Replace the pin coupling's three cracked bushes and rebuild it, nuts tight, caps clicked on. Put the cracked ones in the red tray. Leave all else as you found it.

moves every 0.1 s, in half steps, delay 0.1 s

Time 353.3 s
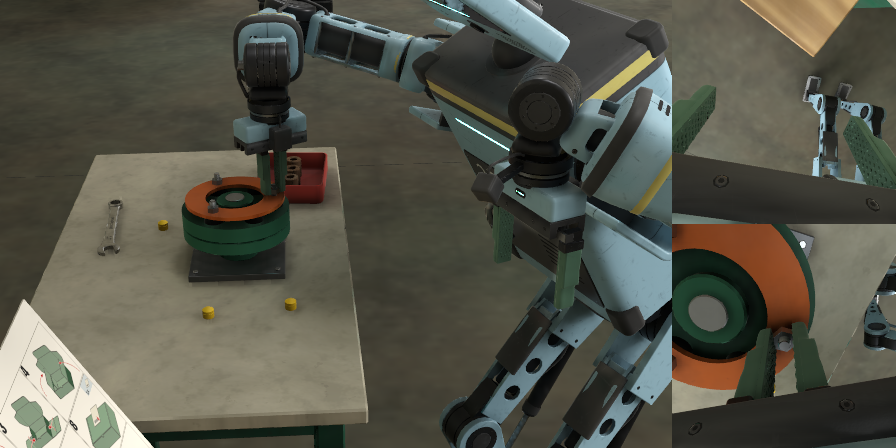C526 R468674633500600500585500552016e473623710 L551645503500600500458500591110e618625484

hold
hold
R499500502500492500500
R500500500500456500500
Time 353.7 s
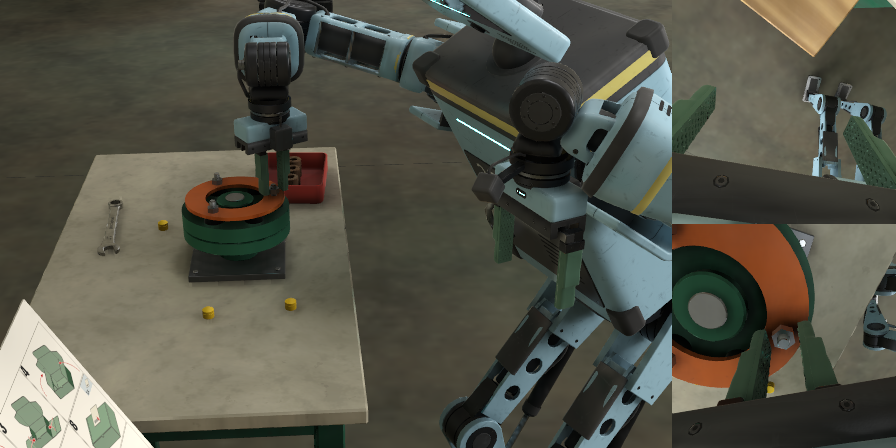C526 R468674633500600500585500552025e473623710 L551645503500600500458500591110e618625484

R500502500500416500500
R500500500500394500500e498508499
R500500500501392498500
R500500500501392498500
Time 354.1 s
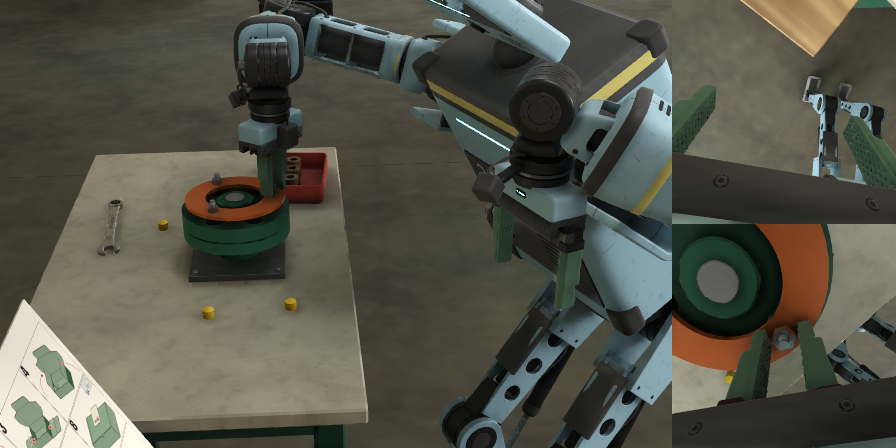C526 R468674633500600500548500588025e472625710 L551645503500600500458500591110e618625484

R500502500500392500500e499508502
R500500500500390500500
R500498500500392500500
R500500500500392500500e498508499
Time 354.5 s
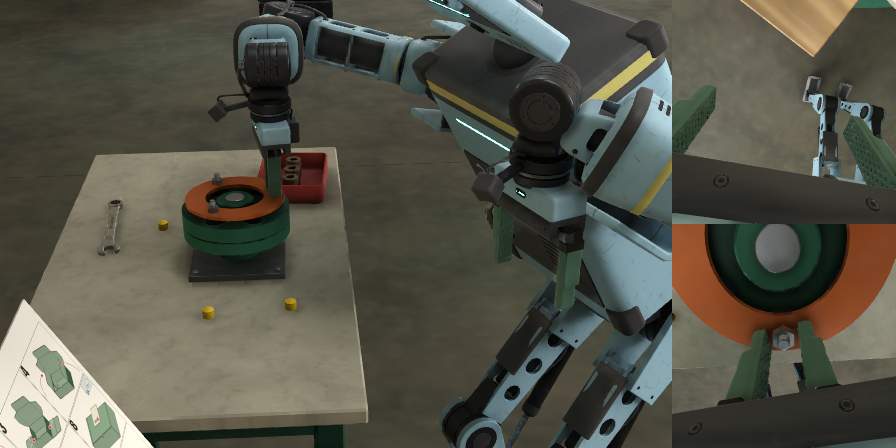C526 R468674633500600499470500595025e472627710 L551645503500600500458500591110e617625484

R500502500500392500500 Le497508498
R500500500500392500500
R500500500501390498500e498508499
R500500500500392500500
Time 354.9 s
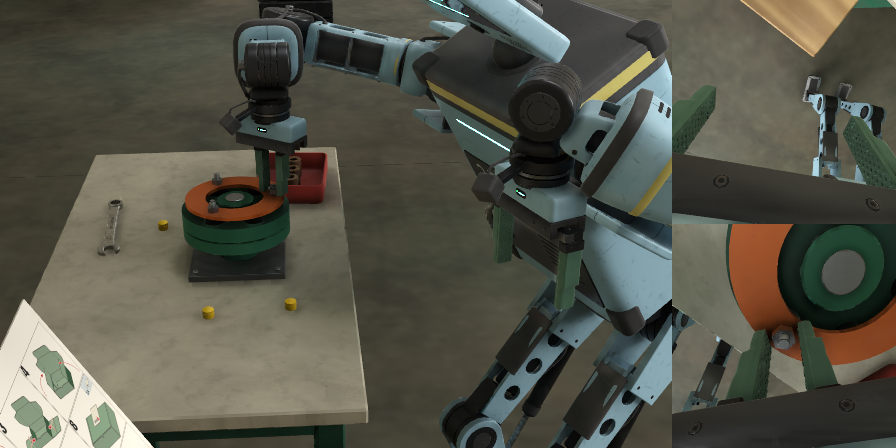C526 R468674633500600499410500544025e471629709 L551645503500600500458500591110e617626484

R500502500500392500500e498504499
R500500500502390501500
R500498500500390500500
R500500500500392500500e498504499
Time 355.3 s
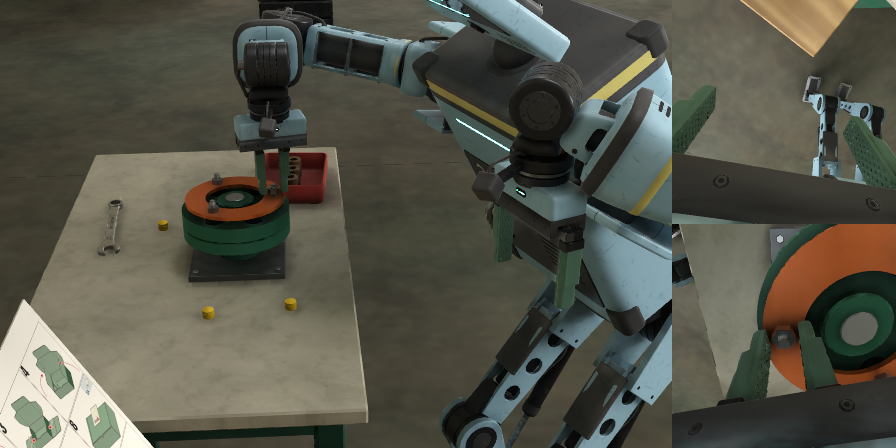C526 R468674633500600500406500466025e471630709 L551645503500600500458500591110e617626484

R499500502500392500500
R500500500500392500500
R500500500500392500500
R500500500500392500500e500502497
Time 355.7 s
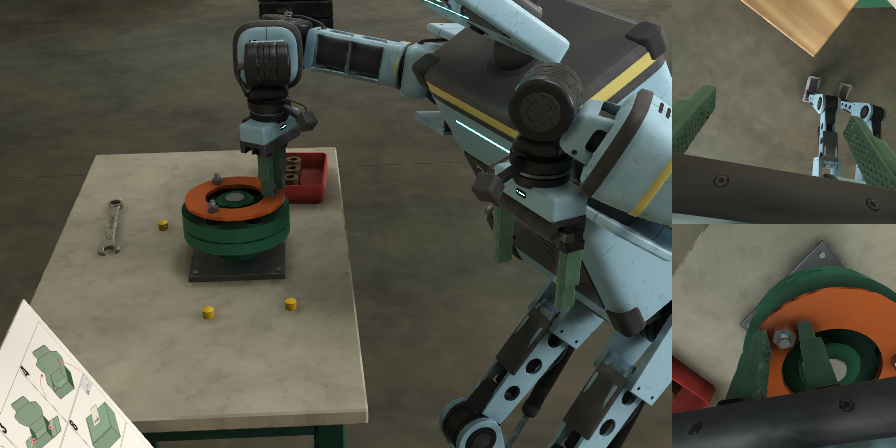C526 R468674633500600499459500409025e471632709 L551645503500600500458500591110e617626484

R500500500500392500500
R500500500500390500500
R500502500500392500500
R500500500500392500500e500502497
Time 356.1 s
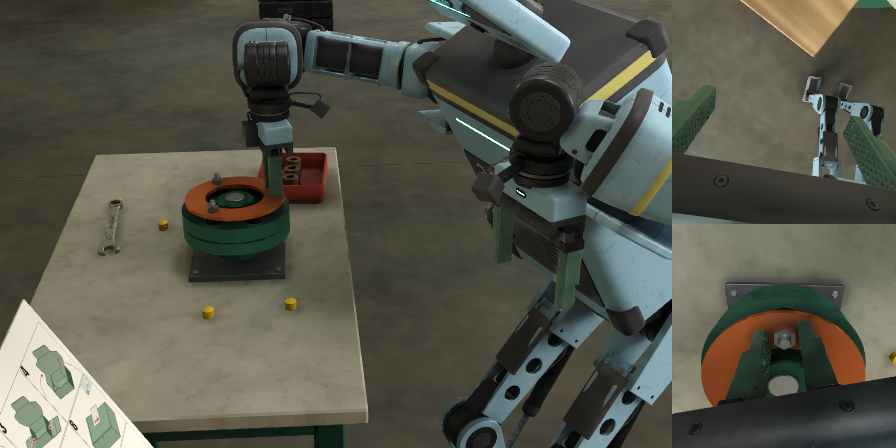C526 R468674633500600499538499408025e471633709 L551645503500600500458500591110e617626484

R500500500500398500500
R501500498500436500500
R500502500500478500500
R500500500500496500500
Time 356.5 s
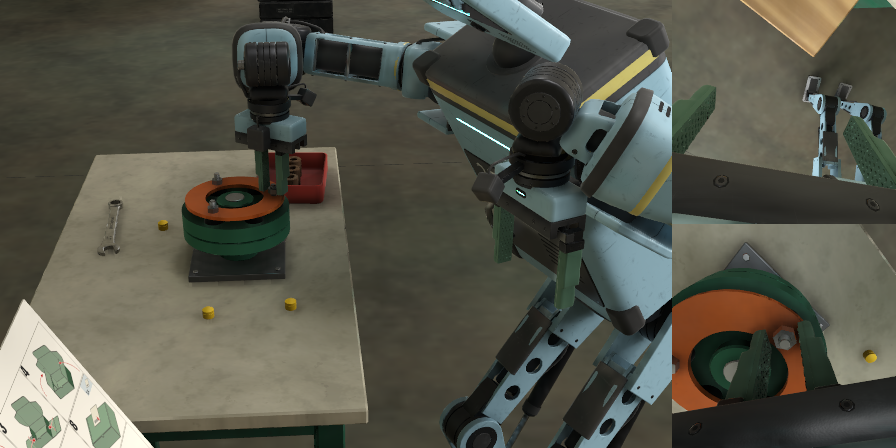C526 R468674633500600500587500451025e470634708 L551645503500600500458500591110e617626484

hold
hold
R500500500500502500483
hold
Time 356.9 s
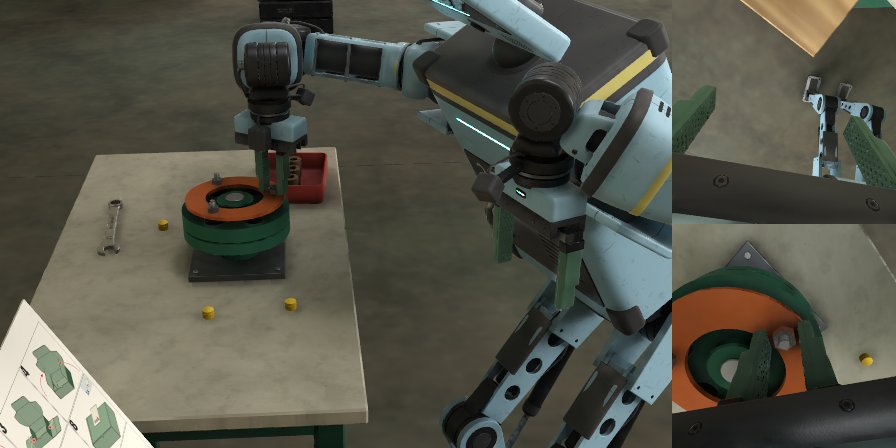C526 R468674633500600500588500453025e470635708 L551645503500600500458500591110e617626484

R500500500500500500500
hold
R500500500500508500500
R500500500500546500500
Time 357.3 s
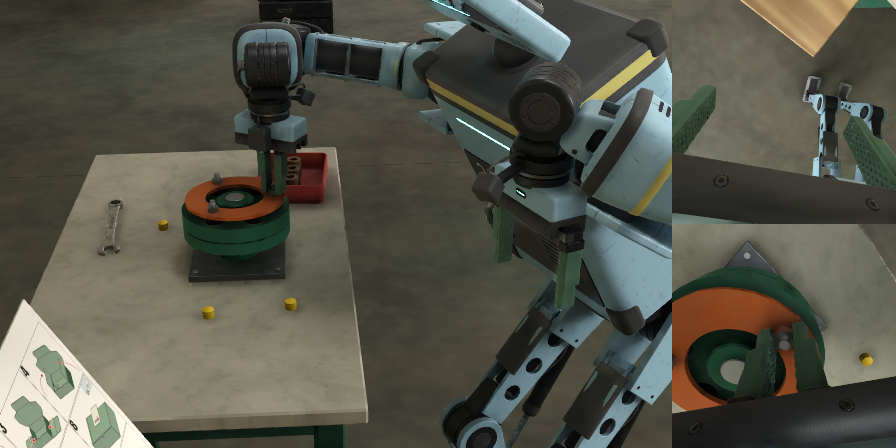C526 R468674633500600500588500452016e470635708 L551645503500600500458500591110e617626484

R500500500500588500500e500494503
R500500500500608500500
R500500500500612500500
R500500500500614500500e502490501
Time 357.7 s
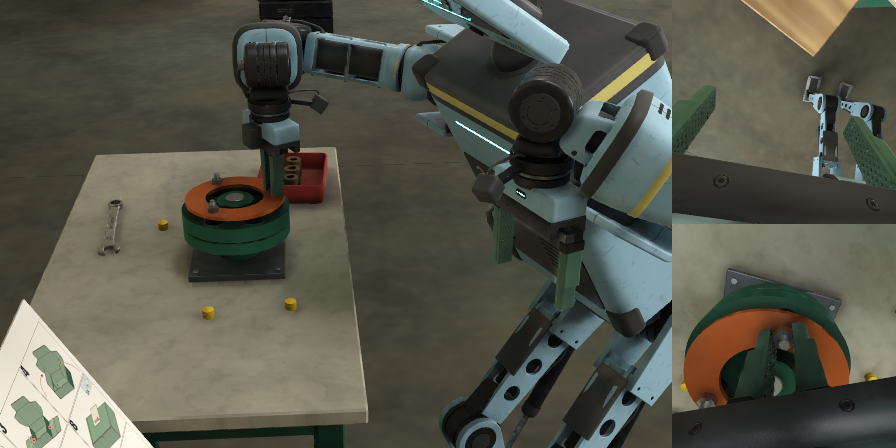C526 R468674633500600499542499409016e470634709 L551645503500600500458500591110e617627484

R499500502500614500500
R499500502502612501500
R499500502502614501500e502488501
R499500502500614500500
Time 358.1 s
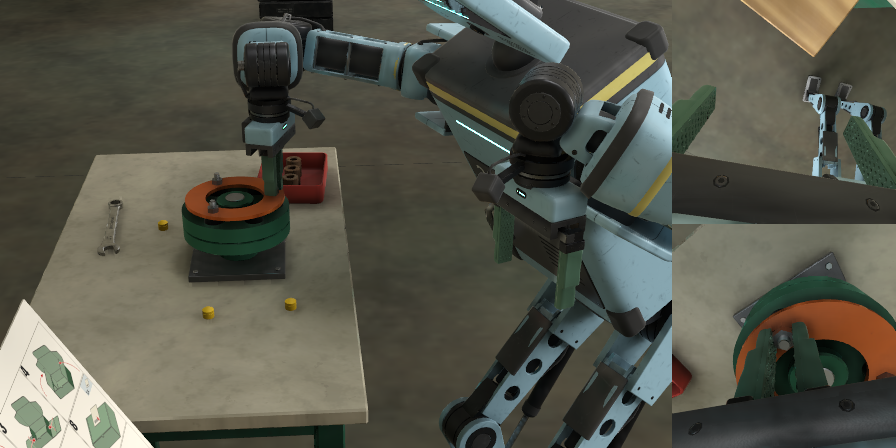C526 R468674633500600499461500408016e471632709 L551645502500600500458500591110e617626484

R499500502500614500500
R499500502502612501500e500492500
R499500502502612501500
R499500502500612500500
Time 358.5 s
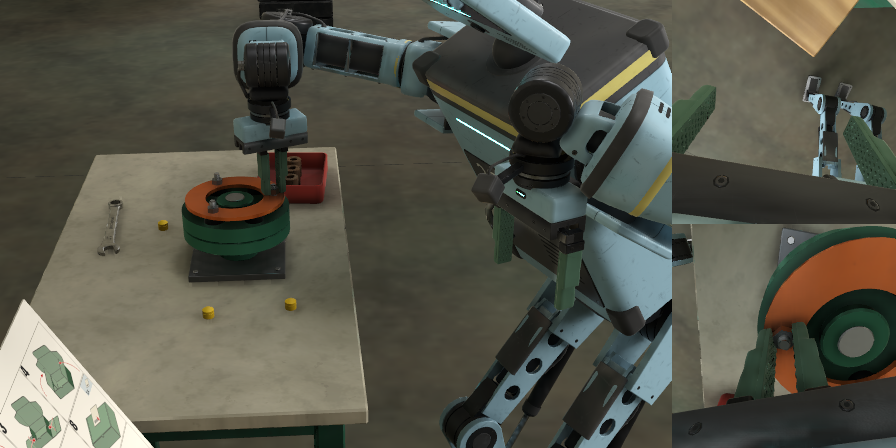C526 R468674633500600499405500468016e471630709 L551645502500600500458500591110e617626484

R499500502500612500500e502488501 Le500502500
R499500502502614501500
R500500503502614501500
R500500503500612500500e503488502
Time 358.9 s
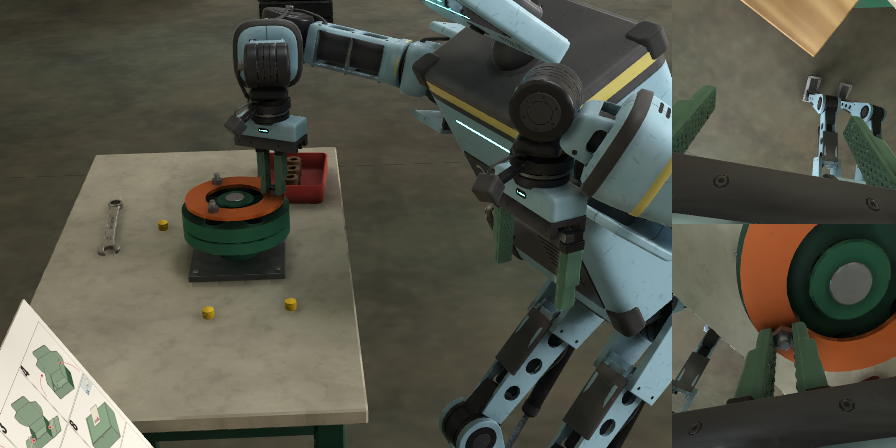C526 R468674633500600499413500549016e471629709 L551645503500600500458500591110e617626484

R500500503500612500500
R500500503502614501500
R502500501500614500500
R502500501500612500500e503486502
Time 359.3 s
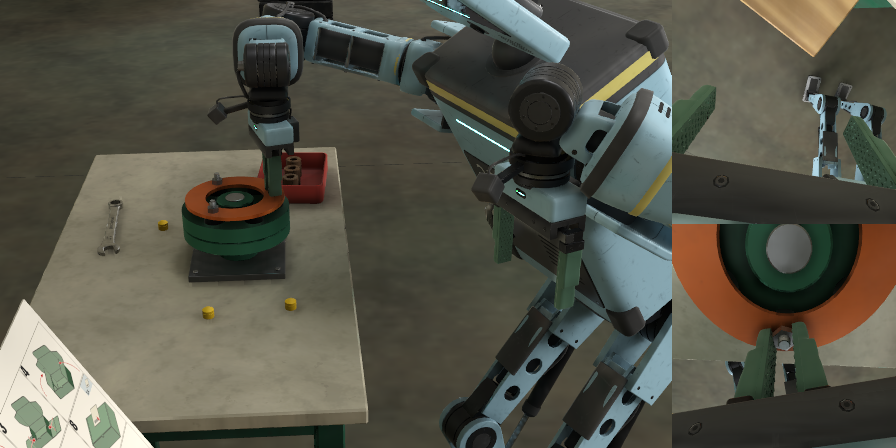C526 R468674633500600499479501598016e472627710 L551645502500600500458500591110e617626484

R502500501500612500500
R502500501500612500500
R502500501500612500500
R500500500500612500500e503488500
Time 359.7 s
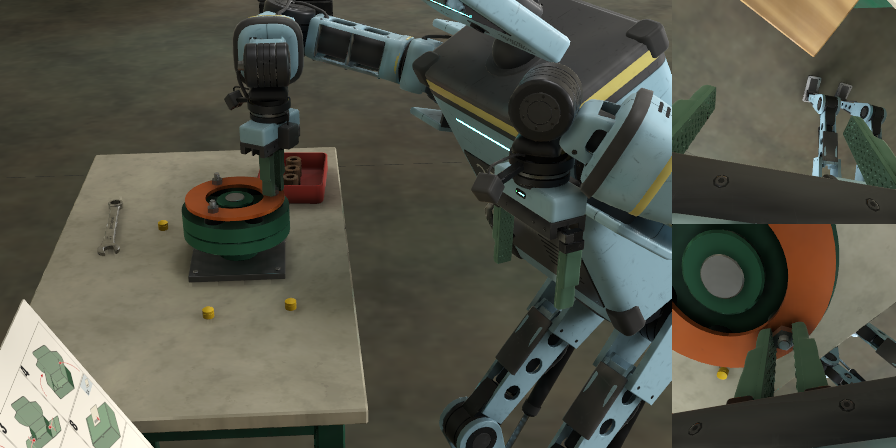C526 R468674633500600499558500582016e472625710 L551645503500600500458500591110e617626484

R500500500500606500500
R500500500500566500500
R500500500500526500500
hold
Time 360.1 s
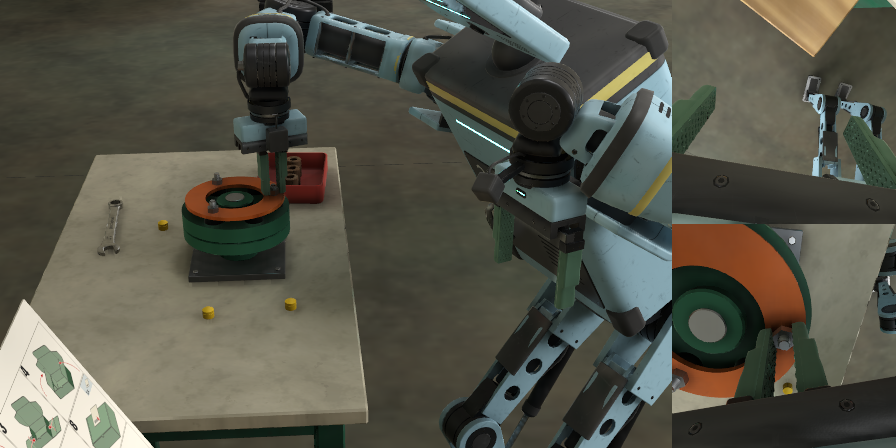C526 R468674633500600499594500534016e473623710 L551645503500600500458500591110e617626484

hold
R500500500500498500510
R500500500500498500509
hold
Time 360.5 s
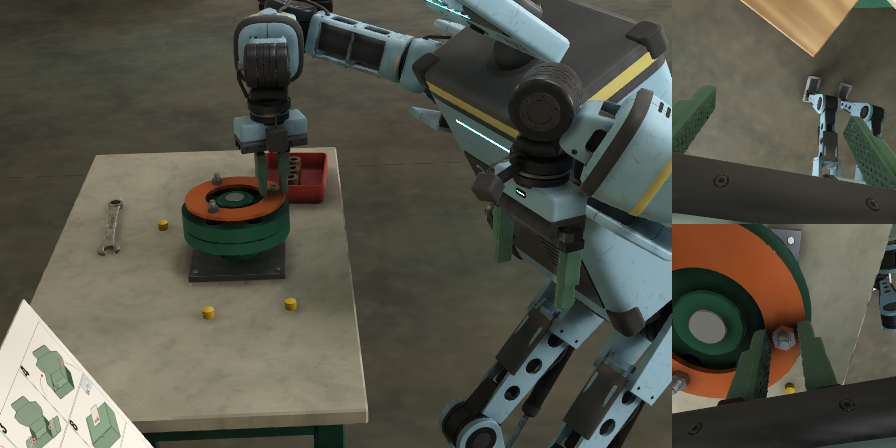C526 R468674633500600499594500534026e473623710 L551645503500600500458500591110e617626484

hold
R500500500500494500500
R500500500500456500500
R500500500500416500500
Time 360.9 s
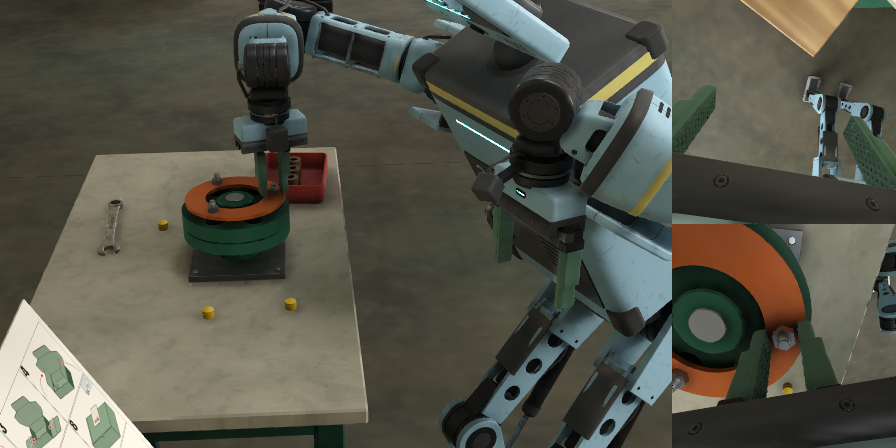C526 R468674633500600499592500539025e473623710 L551645503500600500458500591110e617626484

R500500500500396500500e498506499
R500500500500392500500
R500500500500390500500
R500500500500390500500e498508499
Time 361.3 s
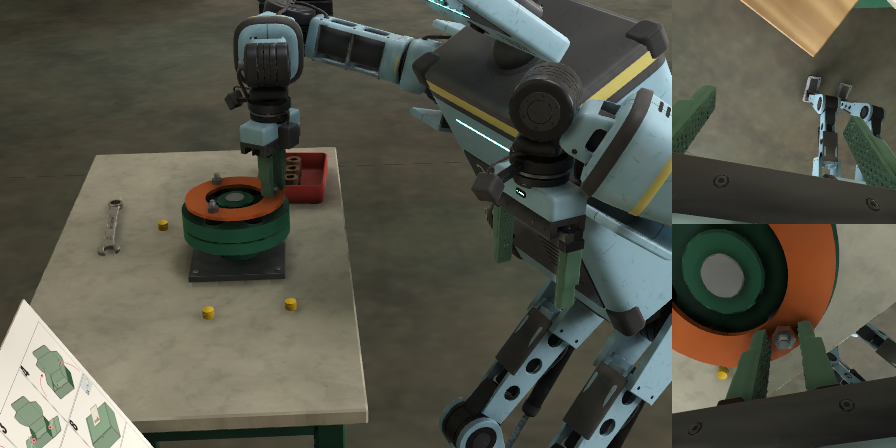C526 R468674633500600499540501592025e472625710 L551645503500600500458500591110e617626484

R500500500500392500500
R500500500502392501500
R500500500502392501500e498504499
R500500500501390498500
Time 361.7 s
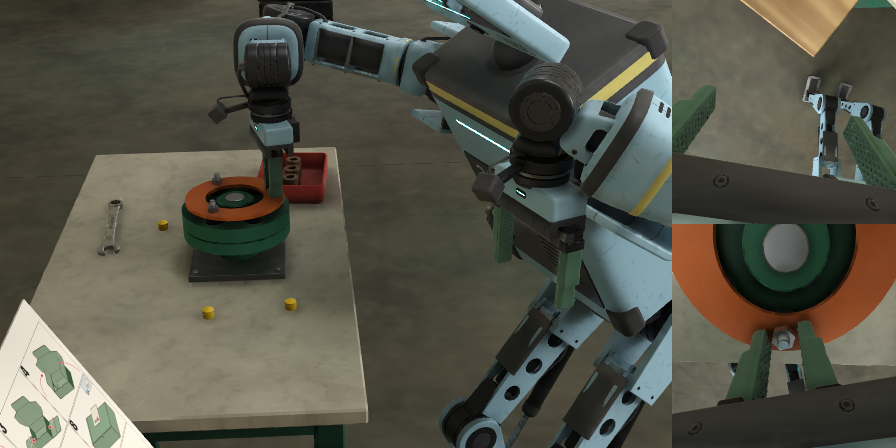C526 R468674633500600500461500592025e472627710 L551645503500600500458500591110e617626484

R500500500501392498500
R500502500500392500500e498510499
R500500500500392500500
R500500500500392500500e500504500
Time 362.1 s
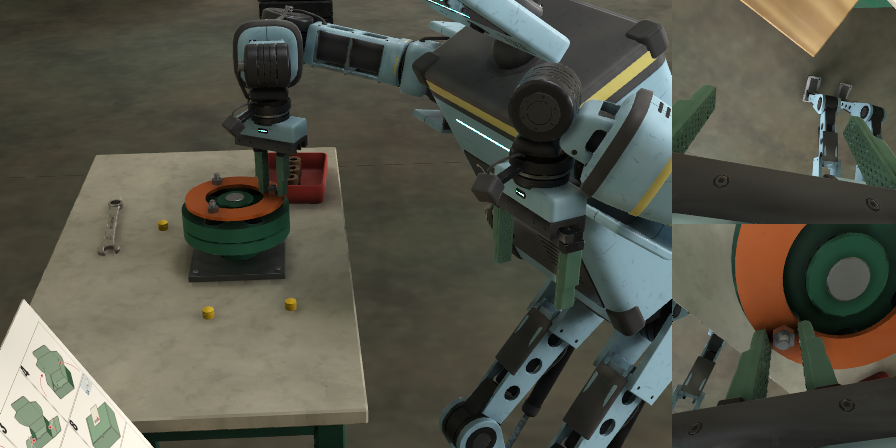C526 R468674633500600500407500536025e471629709 L551645503500600500458500591110e617626484

R500500500500392500500
R500500500500390500500
R500500500500390500500e498504499
R500500500500392500500
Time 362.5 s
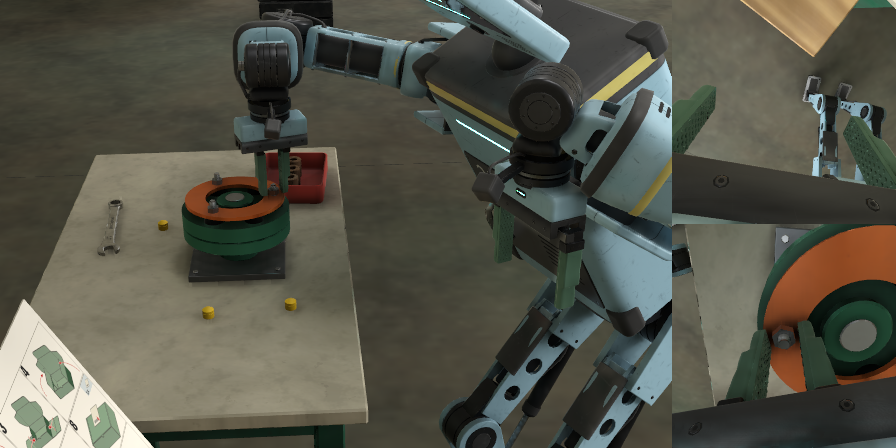C526 R468674633500600499410500457025e471631709 L551645503500600500458500591110e617626484

R500500500500392500500
R500500500500392500500
R500500500500392500500e500502497
R500500500502392501500
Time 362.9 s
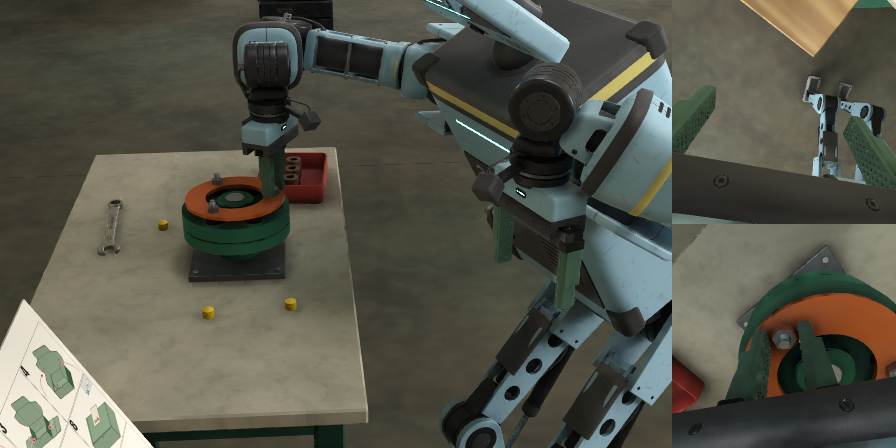C526 R468674633500600499468499405025e471632709 L551645503500600500458500591110e617626484

R500500500500392500500
R500502500500392500500
R500500500500392500500e500502497
R500500500500398500500
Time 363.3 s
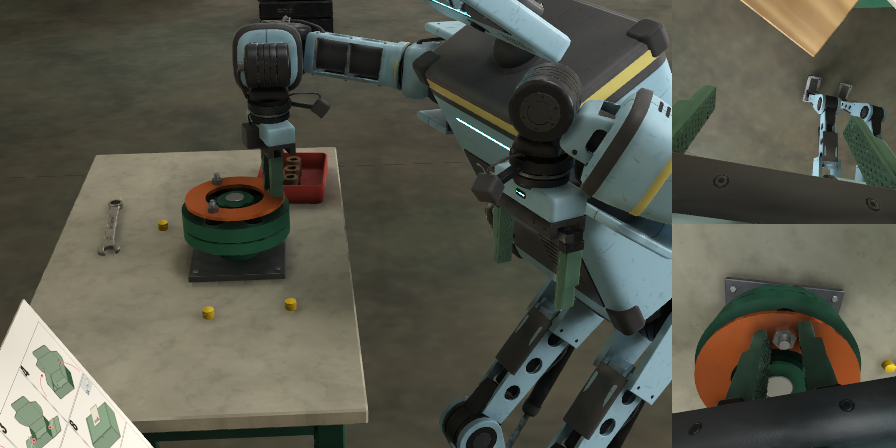C526 R468674633500600500546500411025e471634709 L551645503500600500458500591110e617626484

R500498500500436500500
R500500500500476500500
hold
hold
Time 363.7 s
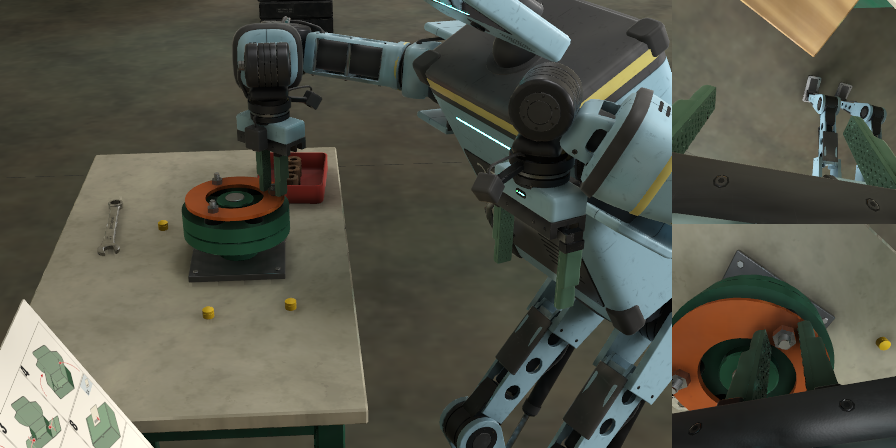C526 R468674633500600499576500435025e471634709 L551645503500600500458500591110e617626484

R500500500500500500483
hold
hold
hold
R500500500500508500500
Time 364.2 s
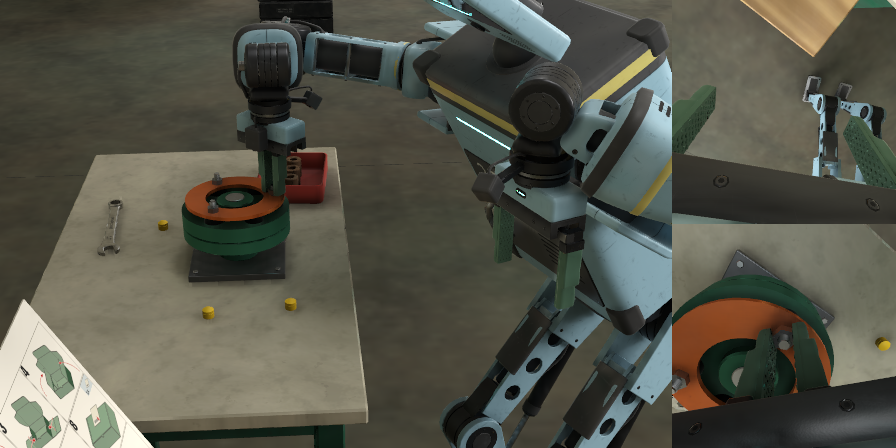C526 R468674633500600499576500435016e471634708 L551645503500600500458500591110e617626484

R500500500500548500500
R500500500500588500500
R500500500500608500500e500492503
R500500500500612500500
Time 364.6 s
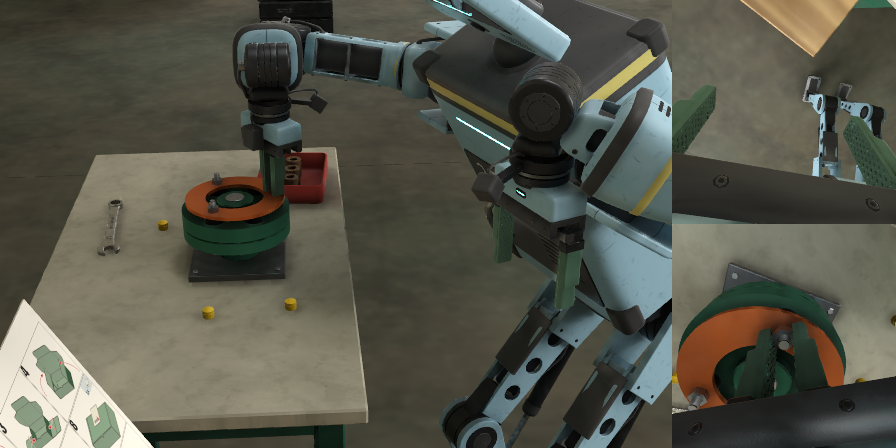C526 R468674633500600499551500414016e471634708 L551645503500600500458500591110e617626484

R500500500500614500500e501490498
R500500500500614500500
R500500500500614500500
R499500502500612500500e502490501
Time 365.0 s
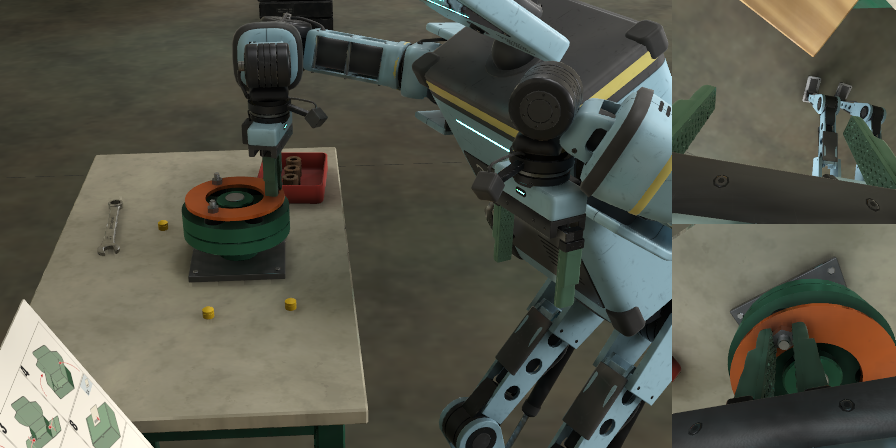C526 R468674633500600499470499405016e471632709 L551645503500600500458500591110e617626484

R499500502500612500500
R499500502500614500500
R500500500500612500500e500492500
R500500500500612500500
